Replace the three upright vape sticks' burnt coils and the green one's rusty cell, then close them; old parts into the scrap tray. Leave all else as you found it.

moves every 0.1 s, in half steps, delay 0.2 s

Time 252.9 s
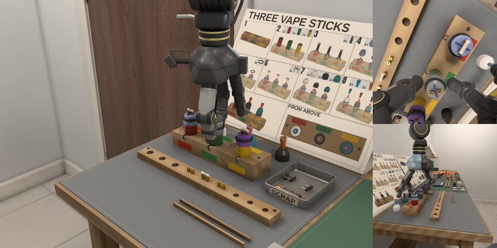C524 R512588449501600500517500598041t500467676i530607670m500531678r470610669e488434374

R500500500499434502500e537514478
R500500500500454500500t500505500m500496500
R501498498500476500500t500505500m500496500
R497498501500498500500t500499500m500496500
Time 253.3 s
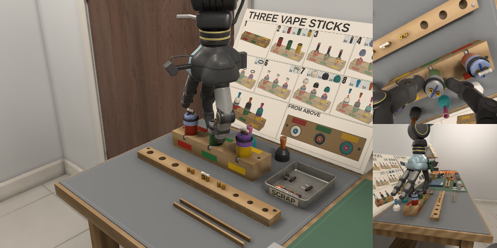C524 R512588449500600500466500594033t500472676i530622659m500527678r470624658e495437369

R499500502500516500500t500501500m500499500
R500500500500542500500t500504499i500501499m500495499r500499501
R500500500500566500500t500508497i500497502m500491497r500495504
R500500500500582500500t500509497i500493506m500489496r500491508
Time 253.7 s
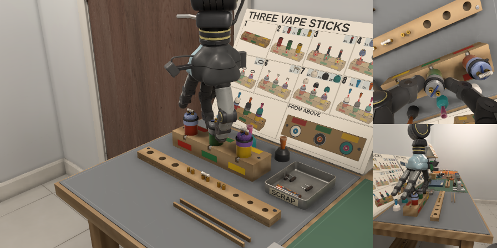C524 R512588449500600500478500598030t500472676i530622659m500526678r470624657e493436371

R500500500500592500500i500491507
R500500500500596500500t500509498i500494505m500489497r500492506
R500500500500596500500i500495504r500492506
R500500500500596500500i500496503r500492505e466492521
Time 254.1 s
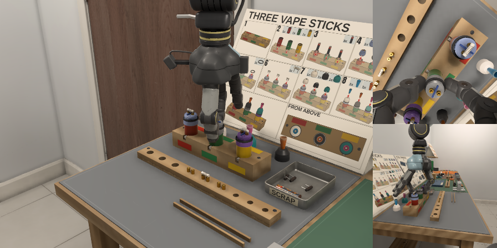C524 R512588449500600500544500590028t500474675i530613667m500525677r470615665e485434376

R500500500500596500500r500492505
R502500501500598500500
R500500500500594500500i500499501m500488496r500494504
R501500498500578500500
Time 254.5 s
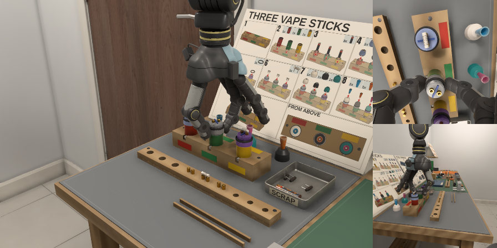C524 R512588449500600500593500536028t500474676i530609670m500525678r470606671e477432382

R501500498500558500500t500506498m500491497r500497502
Rt500502499m500497499r500501499
R500500500501498498500t500499500i500501499m500501500r500503498
R501500498500472500500
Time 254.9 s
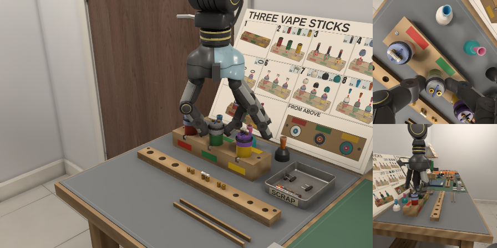C524 R512588449500600500600500493029t500474676i530608670m500526678r470602674e472432385

R500500500500452500500t500499500m500501500
R500500500500428500500t500499500
R498500499500410500500t500497500i500499501m500503500
R501500498500404500500t500493500i500505497m500505500r500507495
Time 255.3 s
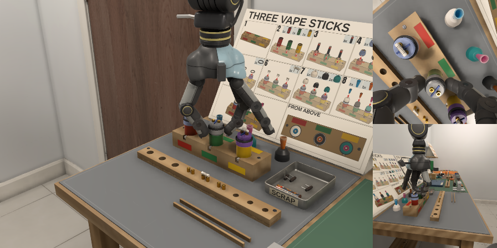C524 R512588449500600500596500528032t500472676i530609669m500527678r470605672e475432383

R501500498500404500500t500494500i500510493r500512491
R500498500500404500500t500496500i500508494m500502500r500513491
R498500499500404500500t500499500r500513490
R500500500500404500500i500505496e546512470
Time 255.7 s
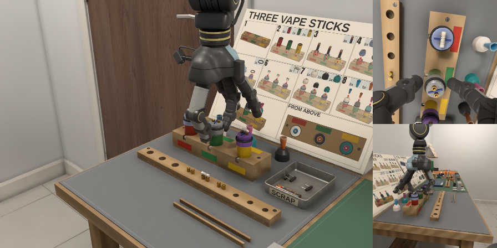C524 R512588449500600500552500585042t500466676i530616665m500532678r470615665e484433377

R500500500500406500500t500502500i500508493m500498500r500506495
R503498499500418500500t500505500m500495500
R500500500500434500500t500505500
R500500500500456500500t500505500m500495500
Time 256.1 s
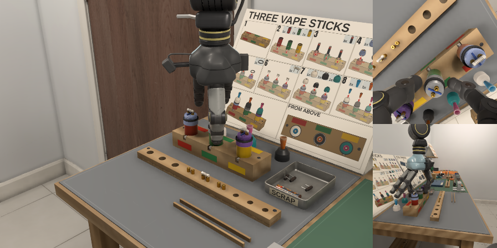C524 R512588449500600500485500599039t500468676i530622659m500530678r470625657e492436371

R500500500500476500500t500505500m500495500
R500500500500496500500t500505500m500495500
R500500500500516500500t500502499i500501499m500498499
R500500500500542500500t500504498i500499501m500493497r500497502
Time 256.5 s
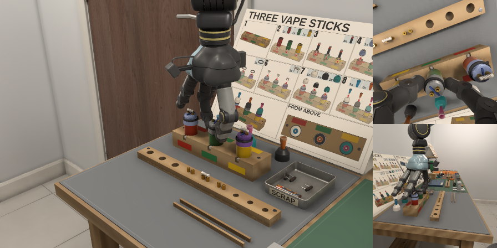C524 R512588449500600500464500593030t500472676i530624658m500525678r470625657e495437369

R500500500500566500500t500507497i500494505m500489496r500493506
R500500500500582500500t500508497i500491507m500488496r500493506
R500500500500592500500t500508498i500491507r500492506
R500500500500596500500i500492506r500492506e465490523
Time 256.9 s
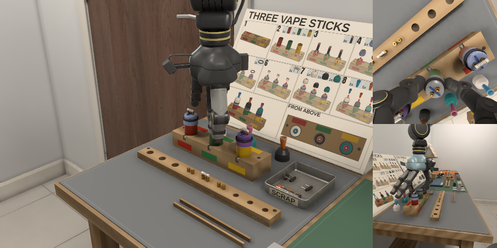C524 R512589449500600500508500600028t500473675i530618662m500525677r470620661e489435373

R500498500500598500500i500492505r500492506
R500498500500598500500i500492505r500492505
R500500500500596500500i500492505r500492505
R500500500500596500500i500492505r500492505
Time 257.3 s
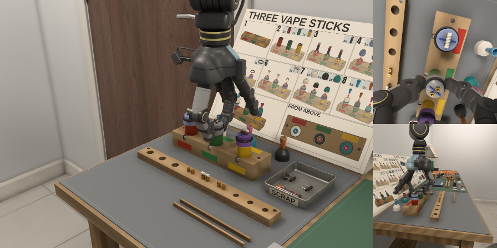C524 R512588449500600500574500568028t500473676i530608670m500525677r470610669e481433379

R500500500500594500500i500493504r500492504
R500500500500578500500
R500500500500558500500
R500500500500532500500i500498501r500495502
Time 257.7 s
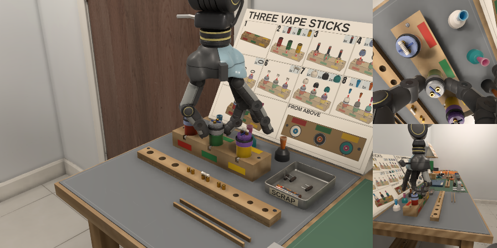C524 R512589449500600500600500506028t500473676i530600674m500525677r470600674e473432384

hold
hold
R498498499501494498500t500505498m500491497
R498498499501488498500t500502499m500497499r500501500
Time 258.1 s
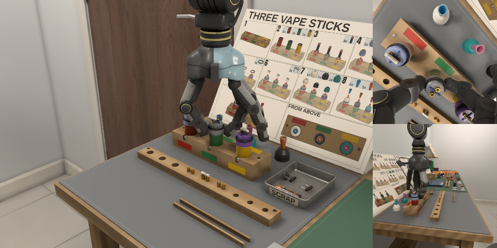C524 R512589449500600500600500491028t500473676i530598675m500525677r470595676e472432386

R498498499500472500500t500499500i500501500m500501500r500502499
R501500498500452500500
R501500498500428500500t500499500
R500500500500410500500t500498500i500499500m500500499
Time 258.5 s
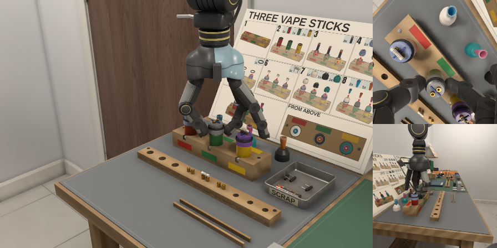C524 R512589449500600500599500513031t500473676i530600675m500527678r470597675e473432384

R500500500500404500500t500497500m500502500
R501500498500404500500t500495500i500508495m500505500r500509495e546508470
R499498497500404500500i500515491r500518490
R501500498500404500500t500497500i500516490r500520488
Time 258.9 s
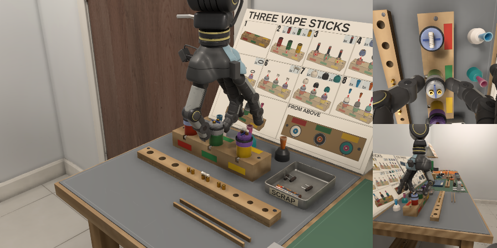C524 R512589449501600500567499575036t500470676i530600674m500529677r470599674e482433378

R500500500498404499500t500498500i500514490r500517488
R500500500498406499500t500502500i500513489m500499500r500512490
R500498500500418500500t500505500i500510492m500495500
R500500500500434500500m500492500r500504497
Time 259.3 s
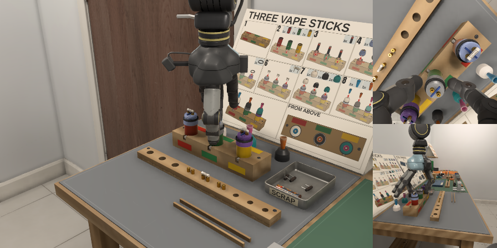C524 R512588449501600500499500600041t500467676i530619662m500532678r470621660e490435373

R500500500500456500500t500505500m500496500
R500500500500476500500t500505500m500496500
R500500500500496500500t500499500m500496500
R500500500499516502500t500501500m500498500
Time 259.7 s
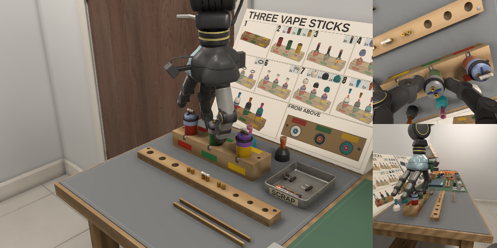C524 R512588449501600500463500593031t500472676i530625657m500526678r470625657e494437370

R500500500499542502500t500504499i500498502m500494498r500498502
R500500500500566500500t500508498i500494505m500490497r500493506e478492513
R500500500500582500500t500509497i500491507m500489496r500492507
R502500501500592500500t500509497i500492506m500488496r500492507
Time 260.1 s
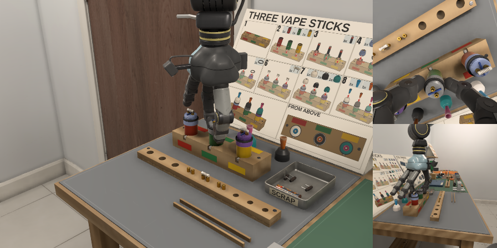C524 R511588449500600500491500600029t500472676i530623659m500525678r470623659e492436372

R502500501500596500500i500492506r500492506
R501500498500596500500i500492505r500492506
R501500498500596500500i500492505r500493505
R501500498500598500500t500508498i500492505r500494504
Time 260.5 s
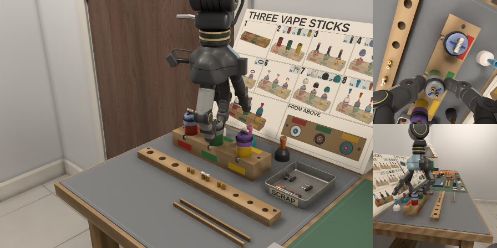C524 R512589449500600500559500581028t500473675i530612667m500525678r470613667e483434377

R501500498500598500500i500492505r500497502
R501500498500592500500i500492505r500497502
R501500498500578500500i500492504r500497502
R499500497500558500500t500506498i500496502m500491497r500498501
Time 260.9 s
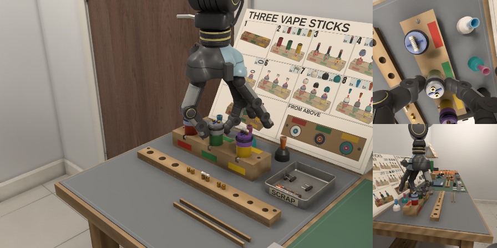C524 R512589449500600500598500520028t500473676i530602673m500525678r470607671e475432383

R499500497498528499500t500502499i500502499m500497499r500501499
R499500497498500499500t500499500i500505497m500501500
R499500497500472500500i500504498
R499500497500448500500t500499500
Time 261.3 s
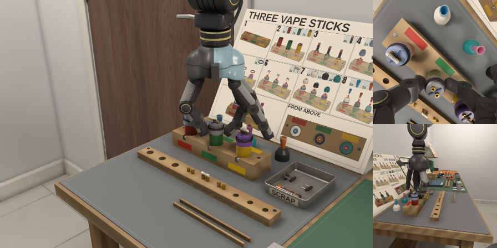C524 R512589449500600500600500495030t500473676i530601673m500526678r470606671e471432386

R501500498500426500500t500499500m500501500
R500500500500410500500t500496500m500503500e541502471
R500500500500404500500t500494500i500507496m500505500r500506496
R499500497500404500500t500495500i500514491m500504500r500511492
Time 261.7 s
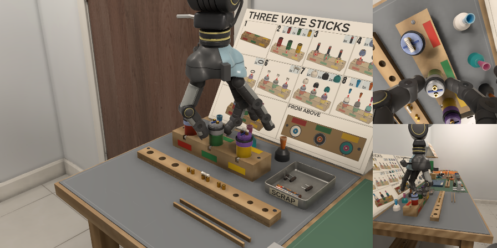C524 R512589449500600500589500545034t500471676i530603672m500528678r470607670e478433381

R498500499500404500500i500515489r500513490
R500500500500404500500i500513490r500511491
R500500500500404500500i500509493r500507494
R500498500500406500500t500502500i500506495m500499500r500505496
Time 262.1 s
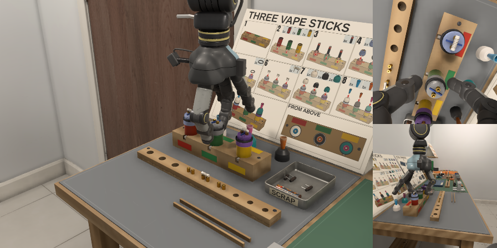C524 R511589449500600500535500594042t500466676i530618662m500532678r470620661e486434375

R500498500500418500500t500505500m500495500
R503500499500434500500m500492500e537514478
R500502500500456500500t500505500m500495500
R500500500500476500500t500505500m500495500
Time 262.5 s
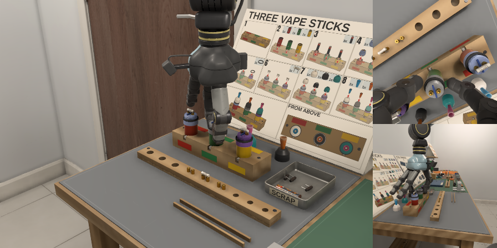C524 R512589449500600500473500596035t500470676i530621660m500528678r470625657e494437370

R498498499500496500500t500505500m500501500
R500500500500516500500t500502499m500496499r500499501
R500500500500542500500t500504498i500502499m500492497r500497503
R499500502500566500500t500507497i500497502m500486495r500492507
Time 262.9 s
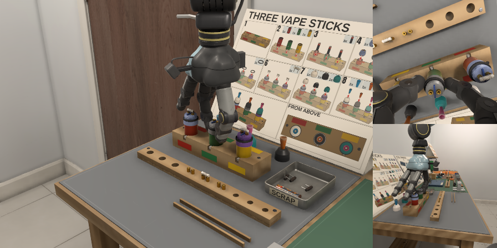C524 R512589448500600500468500595031t500472676i530620661m500526678r470625657e495437369

R500500500500582500500i500493505m500487496r500491508
R500500500500592500500i500492506r500491507
R501498498500596500500t500507498i500492506r500491506
R501498498502598501500i500492505r500492505
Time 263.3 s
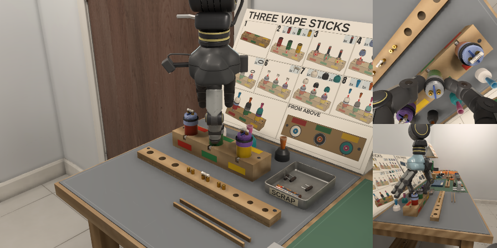C524 R512589449500600500526500597028t500473675i530615665m500524677r470616665e487435375

R501500498502598501500i500492505r500492505
R501500498500596500500i500492505r500492505
R501500498500596500500i500492505r500492505e465496525
R501500498500594500500
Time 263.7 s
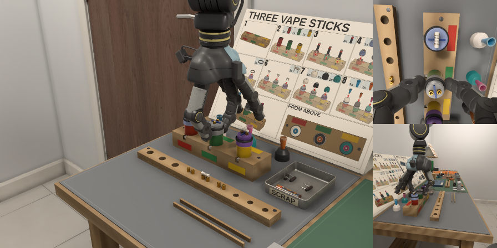C524 R512589449500600501585500553028t500473675i530605671m500525678r470606671e479433381

R501500498500578500500
R499498497500558500500
R499498497500532500500
hold
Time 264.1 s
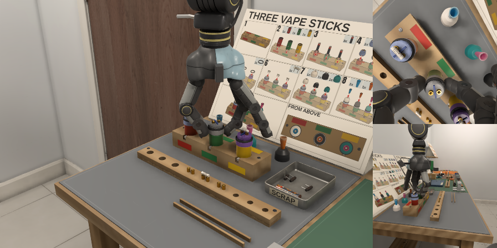C524 R512589449500600501600500496028t500473675i530600675m500525678r470600674e472432385

hold
R499500497500494500500t500505499m500490498r500499500
R499500497500488500500t500502499m500497499
R499498497498470499500t500499500m500501500r500501500
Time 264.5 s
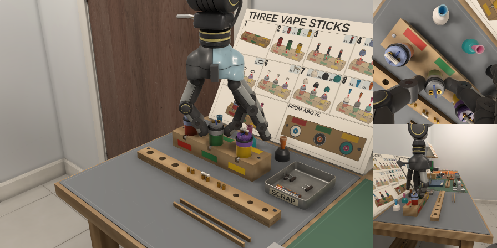C524 R512589449501600501600500492029t500473675i530600675m500525678r470600675e472432385

R499500497497450501500r500501500
R498500499499426502500t500499500
R500500500500410500500t500498500m500500499
R499500497500404500500t500496500m500502500
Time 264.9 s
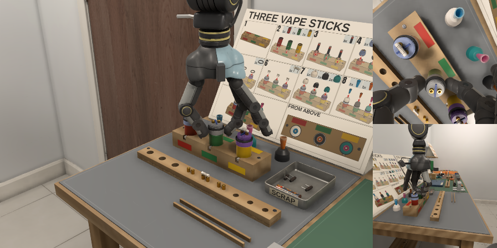C524 R512589449500600500596500528032t500472675i530600675m500527678r470601674e476432383

R498500499500402500500t500496500m500504500
R500500500500402500500m500504500
R500500500500404500500i500507496r500507496e546512469
R501500498500404500500t500499500i500514491r500513492
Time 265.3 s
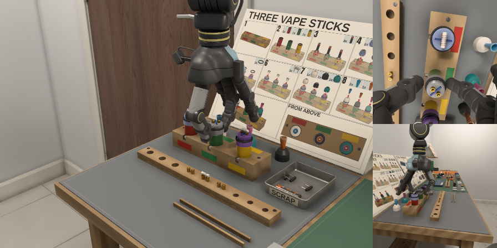C524 R512589449501600500551500586039t500468675i530600675m500530678r470600675e484433377

R501500498500406500500t500501500i500524483m500499500r500523483
R500498500500418500500t500504500m500495500
R500500500500434500500m500491500
R500500500500456500500t500504500m500496500
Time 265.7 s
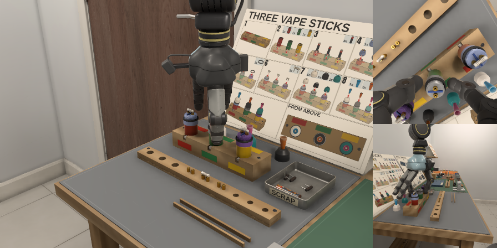C524 R511589449501600500484500599038t500469675i530621660m500530678r470620661e493436371

R500500500500478500500t500504500m500496500
R500500500500498500500t500504500m500501500
R500500500500516500500t500501500m500496499
R500500500499542502500t500504499i500497502m500491498r500495504
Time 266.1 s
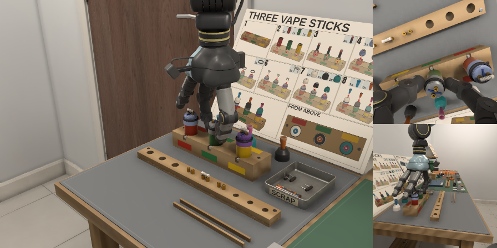C524 R512589448500600500464500593031t500472676i530624657m500526678r470624657e495437369

R499500502499564502500t500506498i500493506m500486496r500493506
R502500501500582500500i500493506r500492506
R502500501500592500500t500508498i500492506m500487496r500492506
R503500499500596500500i500492506r500492506
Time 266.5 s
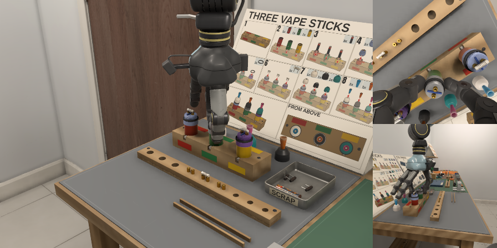C524 R511589449500600500508500600028t500473676i530619662m500524678r470618662e490435373

R503500499500596500500i500492506r500492505e463490524
R501500498500598500500i500492505r500492505
R501500498500598500500i500493505r500492505
R501500498500596500500i500496502r500492505
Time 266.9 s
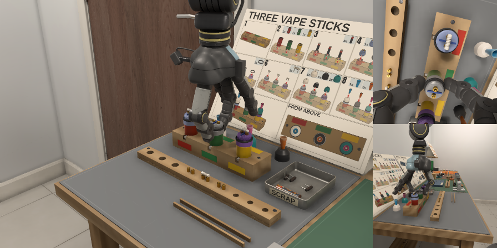C524 R512589449500600500573500568028t500473676i530610669m500524678r470608669e481433379

R501500498500592500500i500496502r500492505
R501500498500578500500i500501499r500492504
R499500497498558499500t500506498i500505497m500490497r500496502
R499500497498528499500t500502499i500506497m500497499r500502499
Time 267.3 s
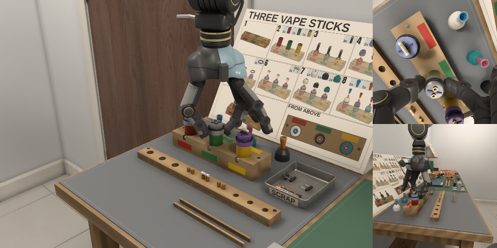C524 R512589449500600501600500506028t500473676i530600675m500524678r470599674e473432384

R499500497500500500500t500499500i500503498m500501500r500505497
R499500497500472500500
R499500497500450500500t500499500i500499501e526500482
R499500497500426500500t500499500i500498501m500501500
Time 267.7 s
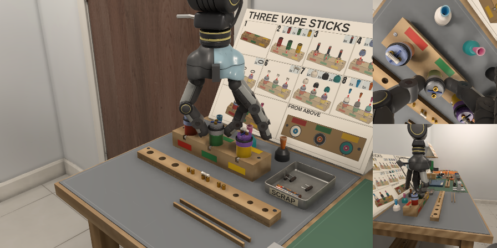C524 R512589449500600500600500502031t500472676i530605672m500526678r470601673e472432385

R499500497500410500500t500497500i500501500m500503500r500502499
R498500499500404500500t500495500i500508495m500506500r500509495
R498500499500402500500i500514490r500513492
R500500500500404500500m500503500r500514491
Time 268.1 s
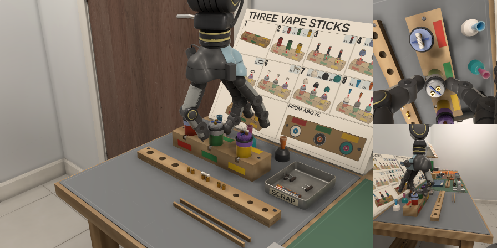C524 R512589449501600500579499561037t500469676i530606671m500529678r470605671e480433380

R501500498500404500500i500510492r500513491
R500500500500404500500i500509493r500509493
R500498500500406500500t500502500i500507494m500498500r500506494
R500498500500418500500t500505500m500495500
